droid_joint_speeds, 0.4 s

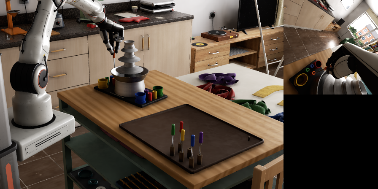R joints -16 31 82 -38 34 17, 799 161 1089, 9 -17 -98, 99 12 7, 1, tips 21 55 176, 33 76 178, 8 79 177, -14 61 79, -31 59 72. Torso joints 595. Base. Camera -938 -1165 1703, 78 51 -37, 55 -84 0

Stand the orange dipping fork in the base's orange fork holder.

[0.00, 0.03, 0.04, -0.05, -0.07, 0.10, 1.00, 0.000, 0.000, 0.000, 0.000, 0.000, 0.000, 0.000, 0.000, 0.000, 0.000, 0.000, 0.000, 0.000, 0.000, 0.000, 0.000, 0.000, 0.000, 0.000]
